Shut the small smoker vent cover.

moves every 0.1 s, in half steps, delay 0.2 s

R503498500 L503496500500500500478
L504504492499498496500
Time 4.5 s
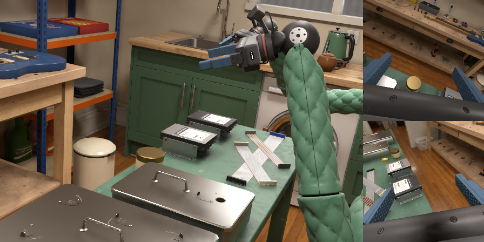C519 R555571668434536434427490568110e662637763 L521552512409534522521493597110e604643450

L504518476499494488460
R504496502 L505534458500488480460
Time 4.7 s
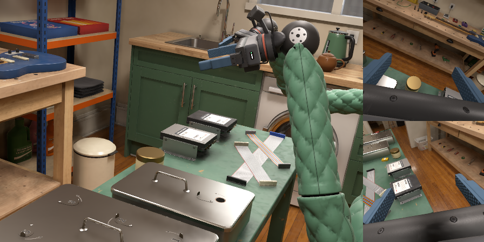C519 R555571668434536434427491568110e662637763 L520552512409535522521493598110e604643450

L506546445499484473460
L505552438498484471500
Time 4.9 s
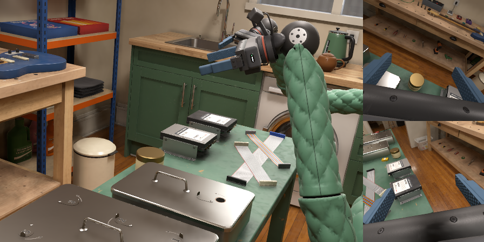C519 R555571668434536434427491568110e662637763 L521555508410539519518492598110e605643450

L506556440497484470460e536488467
L508560441498482468460e554468448
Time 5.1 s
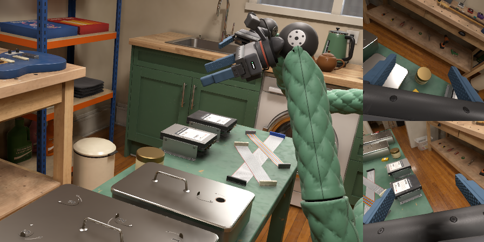C519 R555571668434536434427490568110e662637763 L521561502414549514511491599084e607644449

L507558444498482468460e557462446
L508558445498484468465e553464454
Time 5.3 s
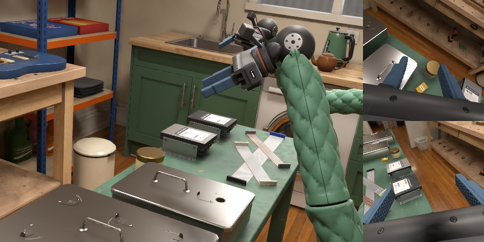C519 R555571668434536434427491568110e662637763 L521568495419558509504491599045e610643446

L508562448498482468500e550460456
L509562453497482470500e546464462
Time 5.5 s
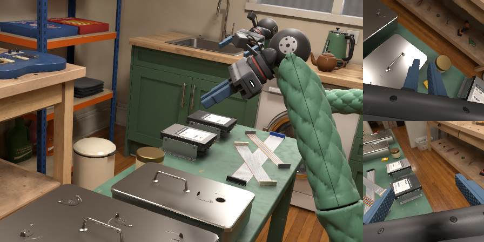C519 R556571668434536434428490568110e662637763 L522576488428569502495491599000e619638438

L509566453498482468500e543462464
L510566457498484468500e535470473
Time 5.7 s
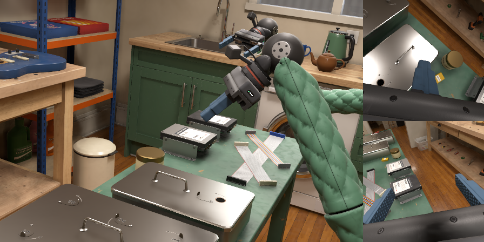C519 R556571668434536434427490568110e662637763 L522582484434575499489492599000e622637436

L509570460498484468500e530472477
L508558471498486474500e524464479
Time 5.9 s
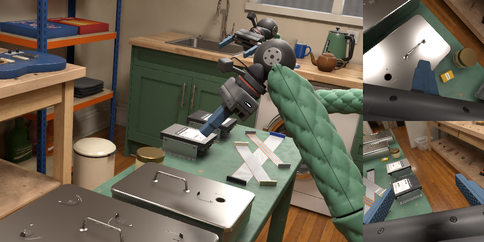C519 R555571668434536434427490568110e662637763 L523589479443582494482494598000e626633433

L507548479498488478500e520462480
L505526491499492488500e509470488
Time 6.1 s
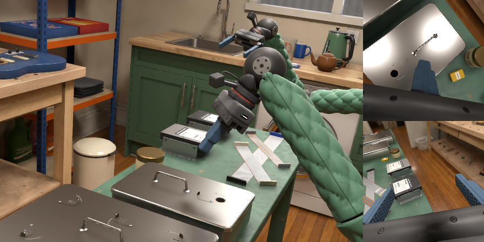C519 R555571668434536434427491568110e662637763 L523597475453588491476497597000e630631430

L505506496
L504496499500500500500
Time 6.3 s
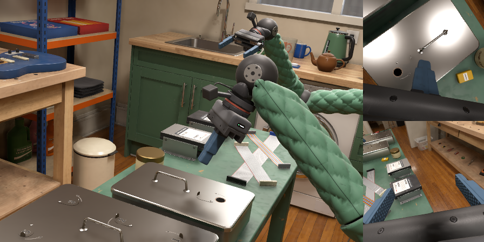C519 R555571668434536434427490568110e662637763 L524602473460591489472499596000e632628428

L503496500
hold
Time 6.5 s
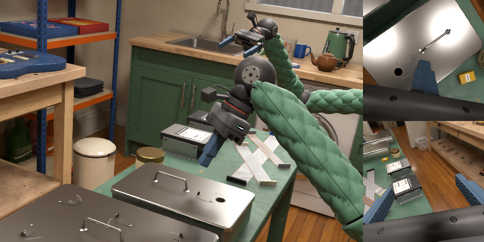C519 R555571668434536434428491568110e662637763 L524602473460591488472500596000e633627428

hold
L504494502
L505492504
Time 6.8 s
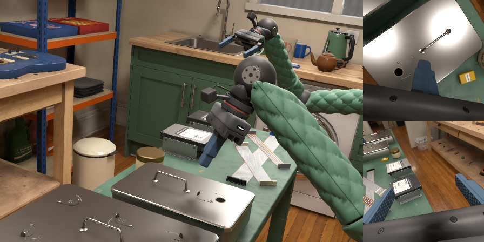C519 R555571668434536434427491568110e662637763 L524602473460591488472500596000e633627428

hold
L504494502
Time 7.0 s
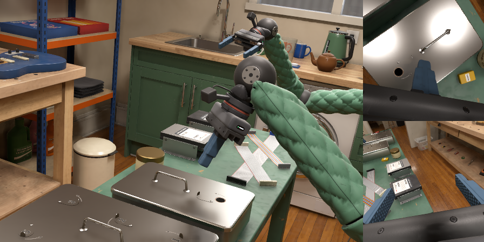C519 R555571668434536434427491568110e662637763 L524602473460591488472500596000e633627428

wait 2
L494496482500496500500
L485498464500492500500
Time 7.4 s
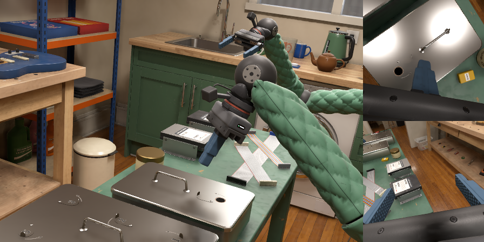C519 R555571668434536434427491568110e662637763 L524602473460591488472500596000e633627428

L481502459500488500500
L481508462500488500500
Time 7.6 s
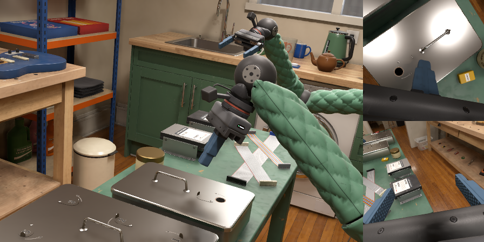C519 R555571668434536434427491568110e662637763 L523602472460591488471500596000e633627428

L488522474500490500500
L495536484498490501500
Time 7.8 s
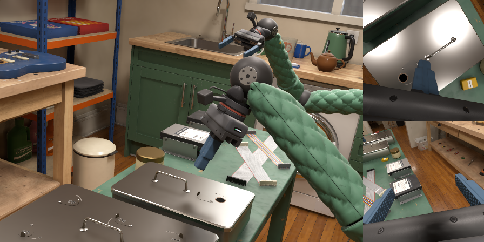C519 R555571668434536434427491568110e662637763 L521602467461591487467500594000e633626428

L499542493498490501500
L503540498500490500500
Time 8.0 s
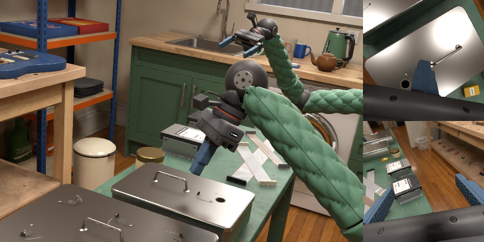C519 R555571668434536434427491568110e662637763 L519605464462591485463500593000e633627428

L503532500500492500500
L504522502
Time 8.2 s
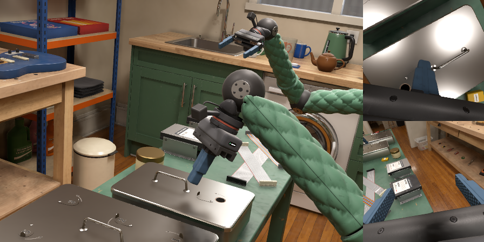C519 R555571668434536434427491568110e662637763 L519610463462591483460500592000e634630428

L508508507
L511500511500504500500
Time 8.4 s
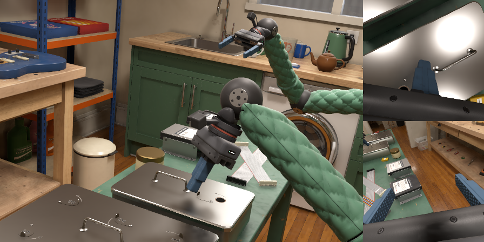C519 R555571668434536434427490568110e662637763 L519614463463591482457500590000e635632428

L515496516500516500500e506498498
L515496519500528500500
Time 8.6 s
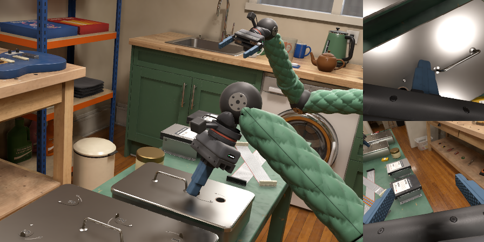C519 R555571668434536434427491568110e662637763 L519615463463591482457500590000e636633428

L516496518500534500500
L518496517500536500500
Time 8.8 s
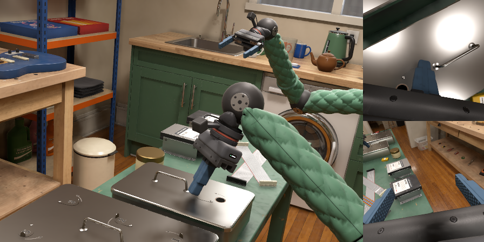C519 R555571668434536434427491568110e662637763 L520615465462591484461500592000e637633428

L519496515500536500500
L521496511500536500500
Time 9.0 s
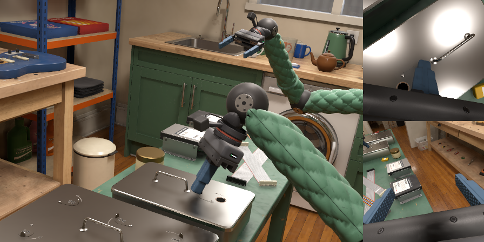C519 R555571668434536434427490568110e662637763 L522615466460591489473500596000e638635428

L523496510500536500500
L523496507500536500500
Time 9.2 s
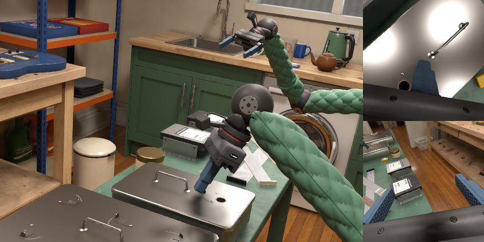C519 R555571668434536434427491568110e662637763 L523615468459591494486500599000e640637428

L524496504500536500500e518500494
L524498502500536500500e527490486
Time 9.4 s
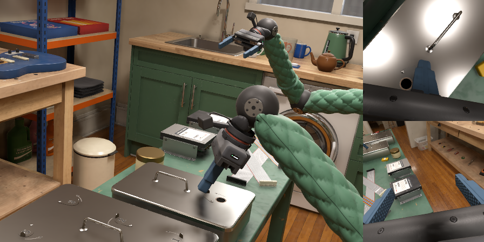C519 R555571668434536434427491568110e662637763 L525615469459591499499500600000e641640429

L524496502500536500500e518490491
L522496498502536499500
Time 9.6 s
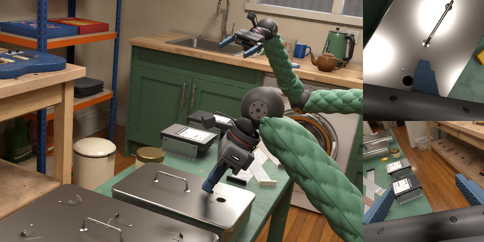C519 R555571668434536434427491568110e662637763 L528615469459591505513500599000e643641428

L522498496502536499500
L521498494500534500500e515494493
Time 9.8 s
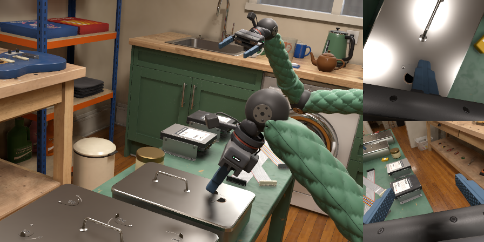C519 R556571668434536434427490568110e662637763 L530615469460591510526501597000e646641427

L521496491500536500500e520480487
L517496489500532500500e513484490
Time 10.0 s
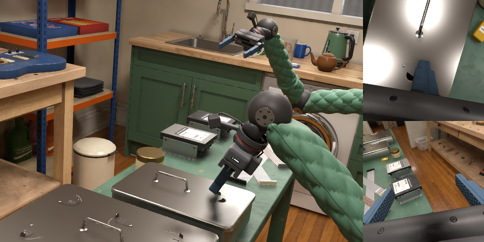C519 R555571668434536434427491568110e662637763 L532615469462591517542500591000e648642427

L514496489500520500500
L511496491
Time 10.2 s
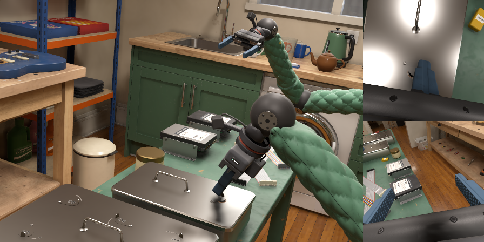C519 R555571668434536434427490568110e662637763 L534615468465591522553500585000e650640426

L506496495
hold
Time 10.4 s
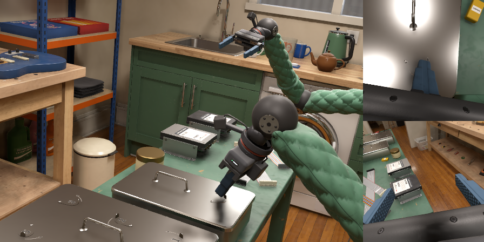C519 R555571668434536434428491568110e662637763 L535615467466591524558500582000e651641426

hold
L501490504500494500500
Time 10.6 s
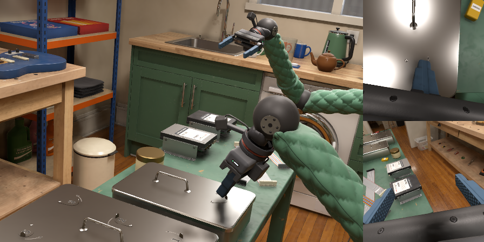C519 R555571668434536434428491568110e662637763 L535615466466591524558500582000e651641426

L497478510500486500500
L499458511498476501500
